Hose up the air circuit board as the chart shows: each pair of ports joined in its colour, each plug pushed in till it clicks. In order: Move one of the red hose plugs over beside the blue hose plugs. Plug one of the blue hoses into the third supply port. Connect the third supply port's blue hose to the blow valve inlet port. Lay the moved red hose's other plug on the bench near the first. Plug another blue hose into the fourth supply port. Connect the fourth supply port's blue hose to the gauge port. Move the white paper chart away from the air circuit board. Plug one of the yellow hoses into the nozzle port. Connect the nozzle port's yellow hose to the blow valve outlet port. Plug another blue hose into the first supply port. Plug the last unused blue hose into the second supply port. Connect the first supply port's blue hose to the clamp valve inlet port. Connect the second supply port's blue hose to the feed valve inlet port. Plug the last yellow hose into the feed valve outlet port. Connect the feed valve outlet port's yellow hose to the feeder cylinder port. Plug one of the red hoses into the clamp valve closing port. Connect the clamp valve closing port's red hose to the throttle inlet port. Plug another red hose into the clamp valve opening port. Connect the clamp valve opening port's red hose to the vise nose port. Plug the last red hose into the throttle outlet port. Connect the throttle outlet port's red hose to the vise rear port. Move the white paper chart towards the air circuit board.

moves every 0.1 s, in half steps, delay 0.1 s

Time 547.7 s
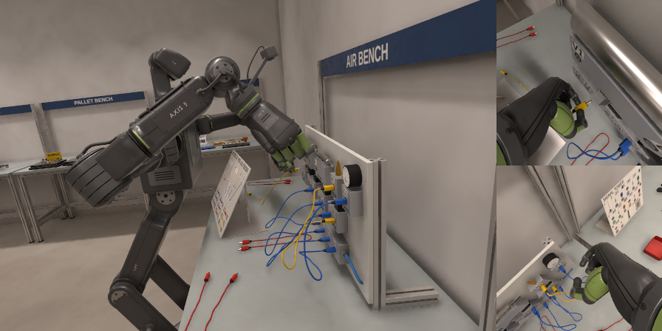C515 R524535405544571555546534418014t517527606i517567608m506544574r490540566l479539560e428532380 L539585533532577444469453417003t518468606i518443608m506456566r490458558l478459553e498530609

L490482396490504498500
L484492393490498498500
L480500394489492500500
L480510394491486501500
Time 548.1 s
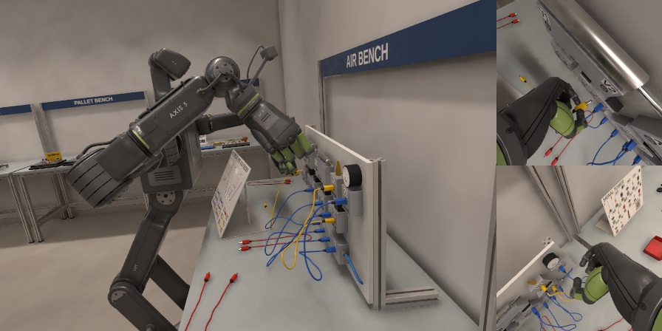C515 R524535405544571555546534418014t517527606i517567608m506544574r490540566l479539560e428532380 L537582509531572438467448422003t518468606i518443608m506456566r490458558l478459553e506531590

L484522398491480501500
L497540403489474500500
L512552416489470500500
L525552441492472499500t500498499
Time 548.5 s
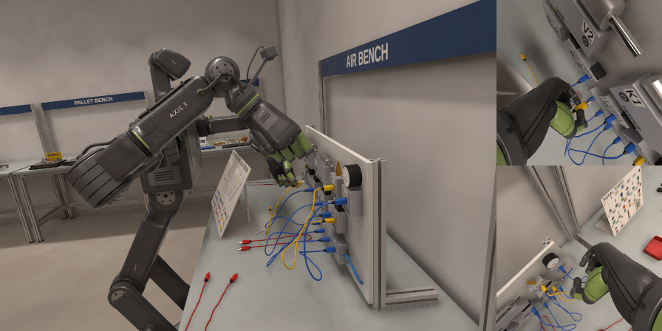C515 R524535404544571555546534418014t517527606i517567608m506544574r490540566l479539560e428532380 L536589487541569440481442421003t518468606i518443608m506456566r490458558l478459553e509538567

L532546466493476495500i501504498m500499499r500500499l500499499e491554449
L528534486495482496500t500497498m500499498r500500498e492546468
L519524495496488498500t500496498i501505497r500499498e494526478
L511510500t500497498m500499498l500500499e497510486
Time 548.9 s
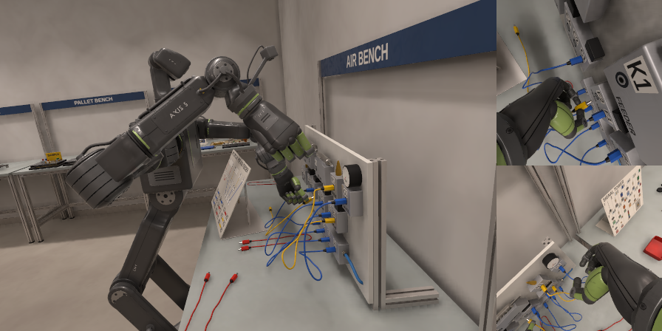C515 R524535405544571555546534418014t517527606i517567608m506544574r490540566l479539560e429532380 L542598480551565444493439421003t518467606i519443608m506455564r490458557l478459552e508546559

L504504502501498498500t500500499i500503499m500500499
Lm500500501l501500500
Lr500501501l501500501
Lm500501502r500501502
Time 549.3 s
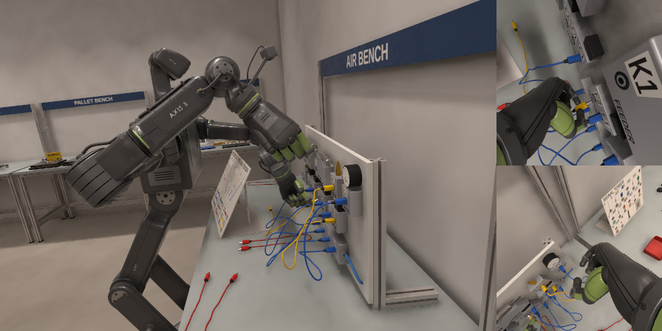C515 R524535405544571555546534418014t517527606i517567608m506544574r490540566l479539560e428532380 L543599480552565445494439421003t518467606i518443608m506455564r490457556l478459551e508547558

Ll500501501
hold
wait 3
L498496504
L498496506
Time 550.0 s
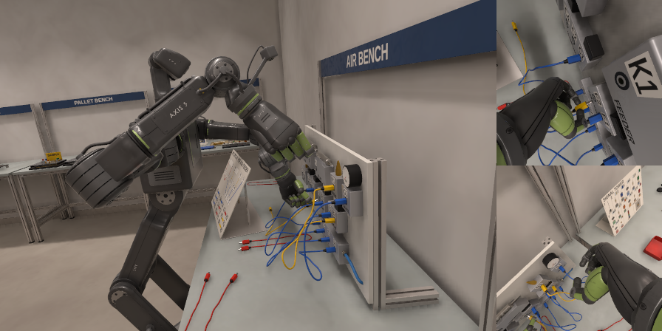C515 R524535404544571555546534418014t517527606i517567608m506544574r490540566l479539560e428532380 L543599480552565445493439421003t518468606i518443608m506456565r490458558l478460553e508547559

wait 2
L497498501
hold
L502500505
L505502509
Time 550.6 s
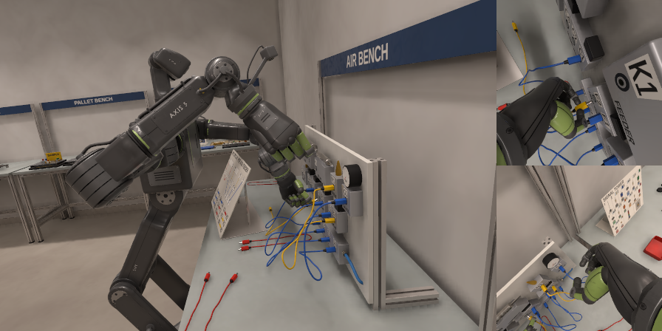C515 R524535404544571555546534418014t517527606i517567608m506544574r490540566l479539560e428532380 L544599480552565445493439421003t518468606i518443608m506456565r490458558l478460553e508547559

L507502509
L505500504
L506498502
L504496502
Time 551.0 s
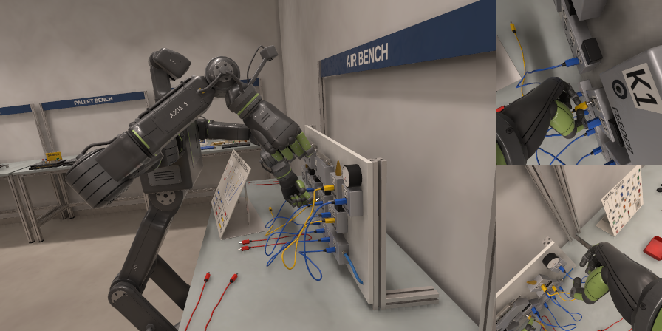C515 R524535405544571555546534418014t517527606i517567608m506544574r490540566l479539560e428532380 L545600481552565445494439421003t518468606i518443608m506456565r490458558l478460553e508547560

L503494503
L500494504
L498492504
L498490506
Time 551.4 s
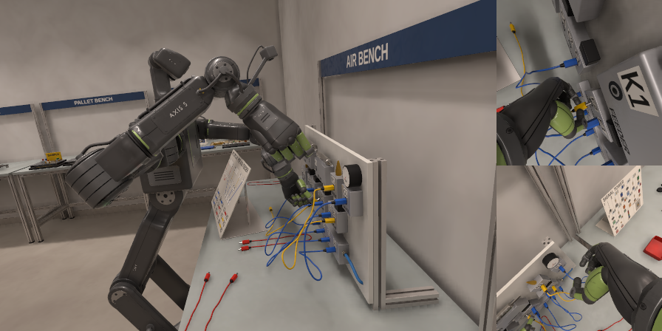C515 R524535404544571555546534418014t517527606i517567608m506544574r490540566l479539560e428532380 L546599481552565445493439421003t518468606i518443609m506456565r490458558l478460553e508547560

L498490506i500502498
L498488506t500497499i501504498
L499488508
L499488508
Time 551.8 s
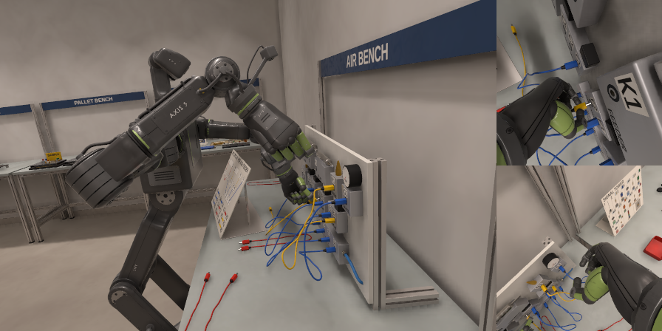C515 R524535405544571555546534418014t517527606i517567608m506544574r490540566l479539560e428532380 L545597482552565445493439421002t518467606i518443609m506456565r490458558l478460553e508546561

Li501505498
Lt501497498i501506497
L499496502i501507496m500499499r500500499l501499499
Lt501496497i501508496m500499498r500499498
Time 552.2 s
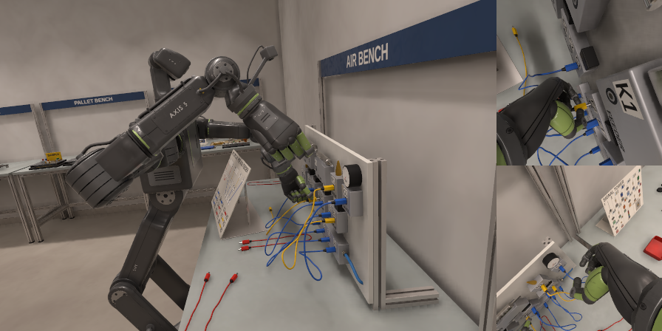C515 R524535405544571555546534418014t517527606i517567608m506544574r490540566l479539560e428532380 L546597483552565445494439421002t517466606i518443609m506456565r490458558l478459552e508545561

Lt501493496i502510495m500499499
L499496502t502486492i504516490r499500500
L500494500t503479486i505522483
L505494498i506523483r499500500
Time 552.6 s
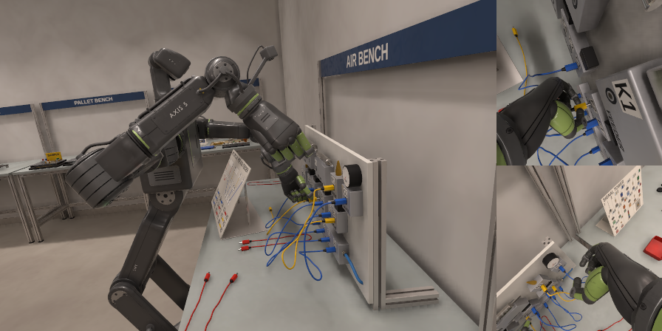C515 R524535405544571555546534418014t517527606i517567608m506544574r490540566l479539560e428532380 L546596483552565445494439421002t518466606i518442609m506455564r490458557l479459552e508545561

L510494498t503478486i506524482m500500499r500499499
L513494499l500500499
L517494501i506525480
L519494501
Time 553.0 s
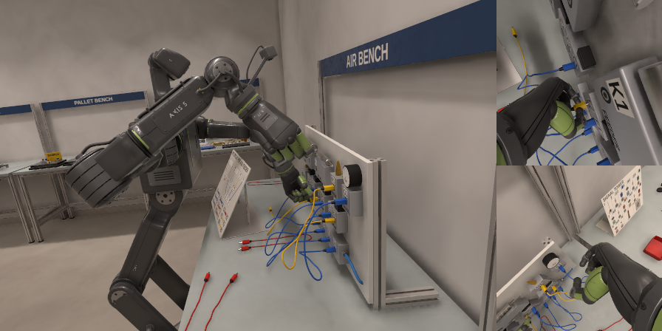C515 R524535404544571555546534418014t517527606i517567608m506544574r490540566l479539560e428532380 L547596482552566445494439421001t517464605i518442610m506455563r490457556l478459551e508545560

L521494502t503481488i506525481r500500499
L521494502
hold
hold
L513492501
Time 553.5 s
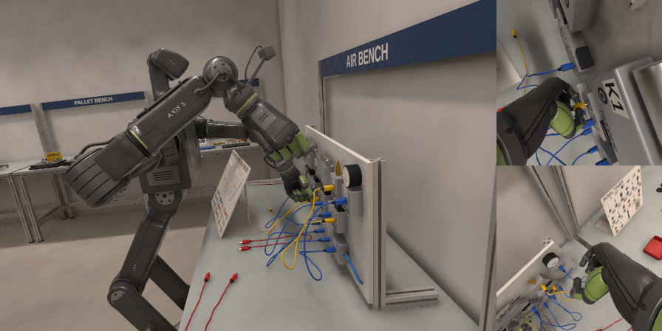C515 R523534405544571555547534418014t517527606i517567608m506544574r490540566l479539560e428532380 L547596482552566445494439421001t516464605i518442610m506455563r490457556l478459551e508545560

L509490499
L511490500
L513488499
L517488501
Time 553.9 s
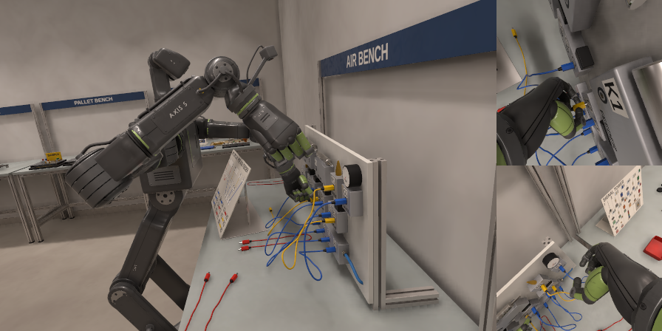C515 R524535405544571555546534418014t517527606i517567608m506544574r490540566l479539560e429532380 L547596482552566445494439421001t517464605i518442610m506455563r490457556l478459551e508545560

L519490501499500497500
L519490501
hold
L515490500
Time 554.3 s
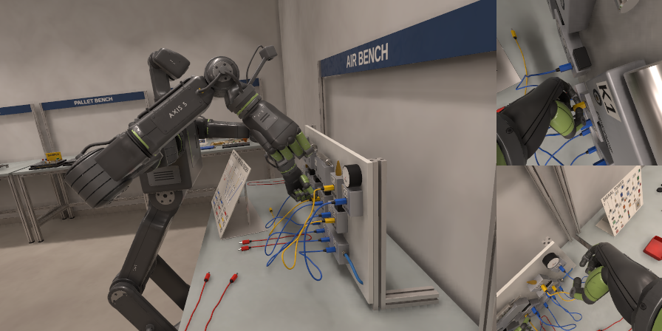C515 R524535405544571555547534418014t517527606i517567608m506544574r490540566l479539560e429532380 L548596482551566445495439421001t517464605i518442611m506455563r490457556l478459551e508545560

hold
hold
hold
L509494499t502490495i503515492
L503496499t500500501i500501500
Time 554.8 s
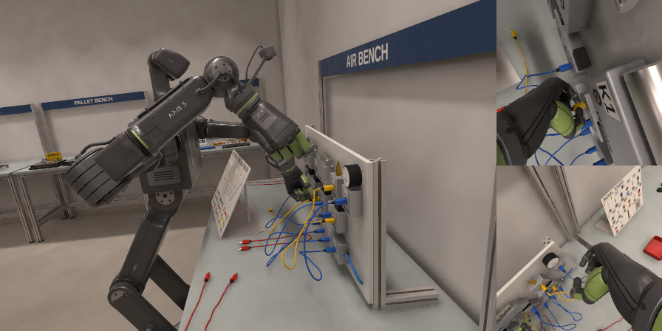C515 R524534405544571555547534418014t517527606i517567608m506544574r490540566l479539560e428532380 L548596482552566445495439421001t517464605i518442611m506455563r490457556l478459551e508545560

L490500498t500502500i500498500
L476504496t500504500i500496500
L466506494t499509501i499491498m500501503r500501502l500501501
L467502497t500510502i499492497m500501507r500503503l501502505
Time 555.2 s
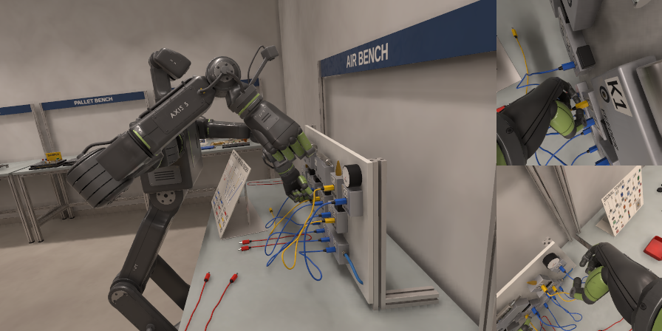C515 R525535404544571555546534418014t517527606i517567608m506544574r490540566l479539560e428532380 L545597481552565445494439421007t517469605i518437610m506455563r490457556l478459551e508545560

L478498501t500505501i499496497m500502507r500501505
Lt501499500i500501499m500500507r500501503
Lm500500505r500499505
Lr500501505l500500502
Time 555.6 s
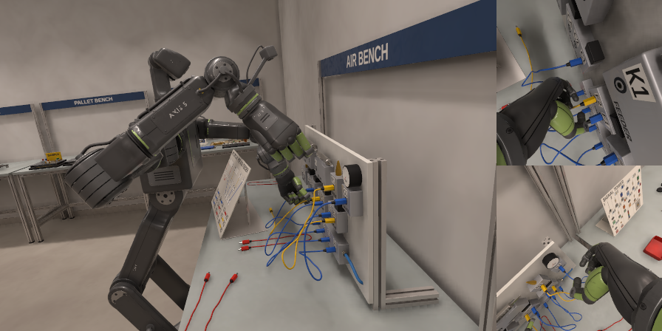C515 R524535405544571555546534418014t517527606i517567608m506544574r490540566l479539560e428532380 L542597481552565445494439421012t517472606i517434608m506457572r490459561l479461556e508546560

Lt500495500i501505500m500500502r500501505l500500504
Lt500491500i501505500
L497498501i501505500
Lt500499500i500505500
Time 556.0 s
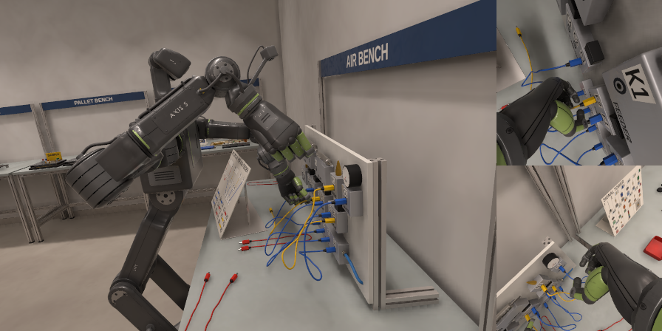C515 R524535404544571555546534418014t517527606i517567608m506544574r490540566l479539560e428532380 L543597481552565445494439421002t517465606i518439608m506457574r490460566l478461559e508546560

Lt500501500i500505500
Lt500501500
Lt500498500
Lt500500499i500502499
L499496502t500496498i501506497m500500498r500500498l501500499
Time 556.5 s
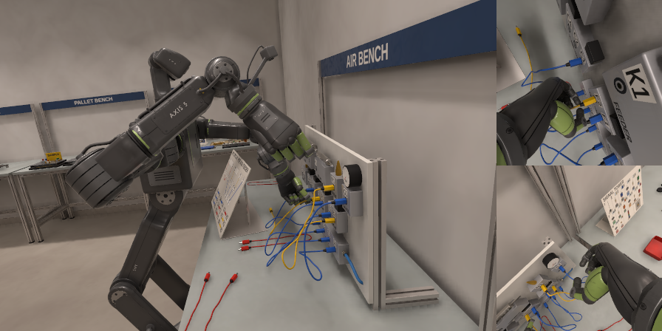C515 R524535405544571555546534418014t517527606i517567608m506544574r490540566l479539560e428532380 L543597481552565445494439421000t517465607i518443608m506457574r490460566l478461559e508546560

L504498502t501493495i502510494m500500497r500500497l501500497
L510498502t501491495i502510494m500500497
L514496502t500500502i499497502m500500502r500500501l500500501
L518496503t500501503i499496502m500500502l500500502
